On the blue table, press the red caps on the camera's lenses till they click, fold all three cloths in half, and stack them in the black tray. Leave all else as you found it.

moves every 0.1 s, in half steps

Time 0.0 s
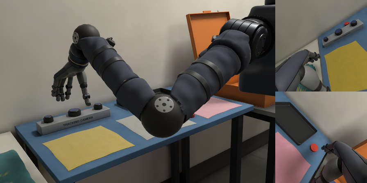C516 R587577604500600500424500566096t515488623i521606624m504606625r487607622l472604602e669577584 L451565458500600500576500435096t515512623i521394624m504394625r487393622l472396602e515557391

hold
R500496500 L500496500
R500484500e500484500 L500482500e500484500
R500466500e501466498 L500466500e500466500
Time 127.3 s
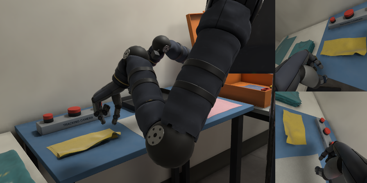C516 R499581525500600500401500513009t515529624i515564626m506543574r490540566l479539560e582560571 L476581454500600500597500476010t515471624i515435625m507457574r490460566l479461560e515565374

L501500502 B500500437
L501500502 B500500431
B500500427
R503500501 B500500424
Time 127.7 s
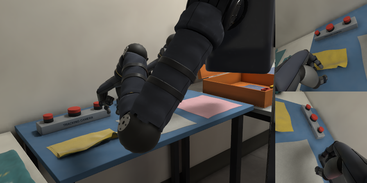C516 R516581542500600500406500533009t515529624i515564626m506543574r490540566l479539560e606560571 L478581477500600500590500456010t515471624i515435625m507457574r490460566l479461560e500565392

B500500423
B500500424
B500500426
B500500431
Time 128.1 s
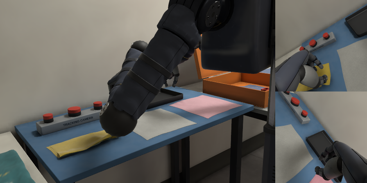C516 R538581557500600500416500554009t515529624i515564626m506543574r490540566l479539560e633560564 L487581503500600500577500436010t515471624i515435625m507457574r490460566l479461560e487565415

B500500437
R499500499 B500500444
B500500452
B500500462
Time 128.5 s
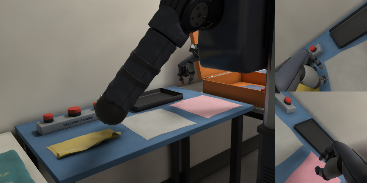C516 R557581564500600500427500568009t515529624i515564626m506543574r490540566l479539560e651560554 L497581520500600500565500424010t515471624i515435625m507457574r490460566l479461560e482565433

B500500473
R498500499 L499500497 B500500485
R497500498 L498500496
hold
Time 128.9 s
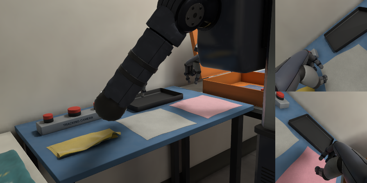C516 R563581566500600500430500572009t515529624i515564626m506543574r490540566l479539560e656560551 L500581525500600500560500420010t515471624i515435625m507457574r490460566l479461560e481565439

hold
hold
hold
R488504485t500494500i500506500 L497504493t500507500i500493500
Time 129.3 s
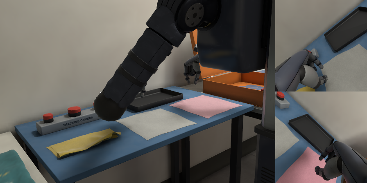C516 R562581566500600500430500572009t515529624i515564626m506543574r490540566l479539560e656560551 L500581525500600500561500420010t515471624i515435625m507457574r490460566l479461560e481565439

R472508470t500486500i500514500 L495508485t500516500i500485500
R457512453t500478500i499522500 L492514476t500523500i500478500
R446516439t500474500i499525500 L489516469t500525500i500476500
R437518431500502500500 L490520465500502500500i500483500
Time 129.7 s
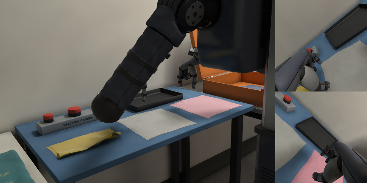C516 R554584556500600500430500572041t515508625i514587626m506543574r490540566l479539560e645567548 L498584520500600500561500420043t515493625i515413626m507457574r490460566l479461560e480564432

R434522429 L490522465
R436528430 L488526466
R445534438i501501500e441522469 L489534469
R462544456e469514475 L494544477
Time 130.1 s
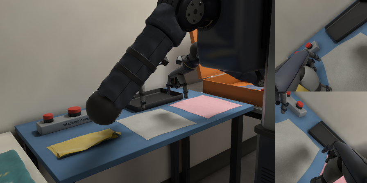C516 R540590541500600500431500572056t515498624i515595626m506543574r490540566l479539560e629574540 L496590512500600500560500420057t515502624i515404625m507457574r490460566l479461560e479560420

R476550475e492510478 L497552486
R490546489 L499546494
R498534496 L500534500
R501520498 L500518500
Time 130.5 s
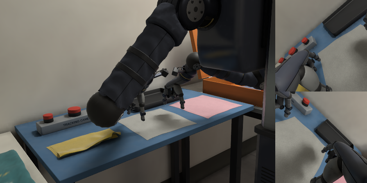C516 R537600537500600500431500572056t515498624i515595626m506543574r490540566l479539560e629575537 L495600511500600500560500420057t515502624i515404625m507457574r490460566l479461560e481560415

L500506500
hold
hold
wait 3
L502498501
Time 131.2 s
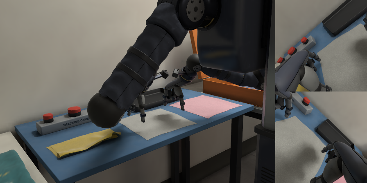C516 R537601537500600500431500572056t515498624i515595626m506543574r490540566l479539560e630576536 L495600511500600500560500420057t515502624i515404625m507457574r490460566l479461560e481560415

hold
hold
hold
R500516500 L501516498
R500532500t501498500i500503499 L501532498t500503500i500497500
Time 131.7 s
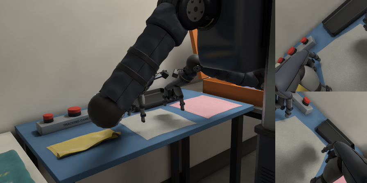C516 R537602537500600500431500572056t515498624i515595626m506543574r490540566l479539560e630576536 L496602511500600500560500420057t515502624i515404625m507457574r490460566l479461560e481560415

R500536500 L501536498
R500532500t500498500i500502500 L500532500t500502500
R502528501 L500528500
R502524501 L500524500
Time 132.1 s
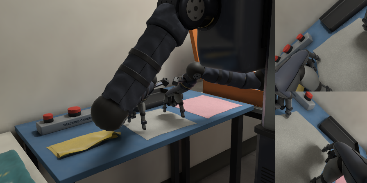C516 R537609537500600500431500572060t515495624i515599625m506543574r490540566l479539560e632576534 L496609511500600500560500420061t515505624i515401625m507457574r490460566l479461560e483562414

R500514500 L500514500
L500504500
L500504500498500499500
Li500501500
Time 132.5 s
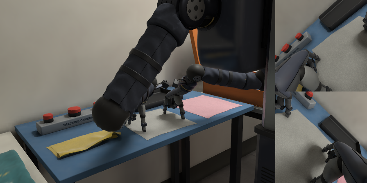C516 R537611537500600500431500572060t515495624i515598626m506543574r490540566l479539560e633576534 L496610511500600500560500420061t514505624i515401625m507457574r490460566l479461560e484562414

hold
R500502500 Lt501499500
R500504500t501500500
hold
R500504500
Ri500500499
Lt502499500
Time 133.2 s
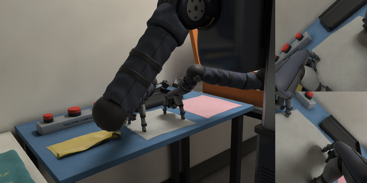C516 R537611537500600500431500572060t515495624i515598625m506543574r490540566l479539560e633576534 L496611511500600500560500420061t514505624i515401625m507457574r490460566l479461560e484562414

Li501501501
hold
Li501502501
R500504500500500500500i500500501 Lt501499501
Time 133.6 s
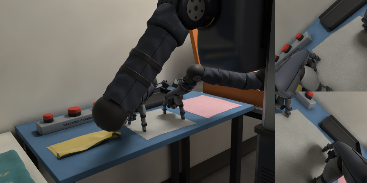C516 R537611537500600500431500572060t515495624i515598625m506543574r490540566l479539560e632576534 L496610511500600500560500420060t516504624i515402626m507457574r490460566l479461560e484562414

Li501501500
Lt500499501
hold
Rt502500501 Li501501500
Rt501505500i500497499 Lt499498500i500505500
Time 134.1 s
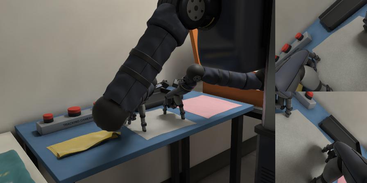C516 R537611537500600500431500572060t515495624i515597626m506543574r490540566l479539560e632576534 L496610511500600500560500420060t516504625i515402625m507457574r490460566l479461560e484562414

Rt501511501i500492501m500500499r500500499l500500499
Rt501530500i501472501m500500497r500500497l501500497 Lt499497499i500504500
Rt503549494i503455495
Rt503542495i503461495m500500497r500500497l501501497 Lt500484501i501519501m500500499r500500499l500500499
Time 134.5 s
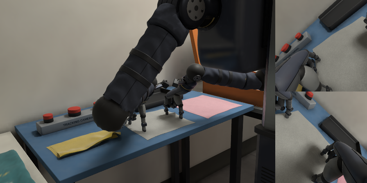C516 R537610537500600500431500572029t515515625i516575627m506543572r490540564l479539558e632576534 L496611511500600500560500420057t515502624i515404625m507457574r490460566l479461560e484562414

Rt503535490i504468488m500500497r500500497l501500497 L498504499t501467499i502536498m500500497r500500497l500500497
Rt501519494i501488495m500500497r500500497
Rt500508498i500497499m500500497r500500497l500500498 Lt501482498i501519497m500500497r500500497l501500497
Rt499502500i499502501m500500497r500500497l500500498 Lt501484497i500509498m500500497r500500497l501499498
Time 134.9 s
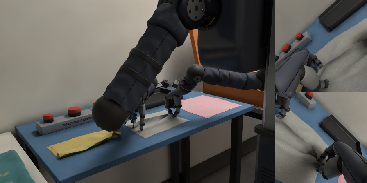C516 R537611537500600500431500572000t517539621i517555622m507543568r490540561l479539555e633576534 L496610510500600499560499420020t515482625i517437623m507457571r490460563l479461557e484562414

Rt499499501i499502501 Lt501488497l500500498
Rt499492502i499508502m500500501r500501500l501500500 L497506505t501494499i500497501m500500499r500499500l501500500
Rt498478503i498520503m500501503r500500502l500500503 Lt500508501i499483503m500500502r500500502l500500502
Rt498470503i499528503m500500504r500501505 Lt500516501i498475502m500499504l500501503
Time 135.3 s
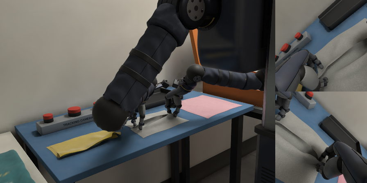C516 R537611537500600500431500572003t517535622i516563624m507544568r490540560l479539554e633576534 L496610510500600499560499420017t515478624i516436624m507457569r490460562l479461556e484562414

Rt498470502i499526501 Lt500517501i498476502r500500502
Rt499473500i500521499m500500505r500501503l500500502 L497506501t501515500i499476500m500500504r500500502l500500502
Rt500477499i500510499r500500502 Lt500510499i499477499r500500502l500500502
Rt500481498i500501500r500500502l500500502 L494506501t500502500i499478499r500500502
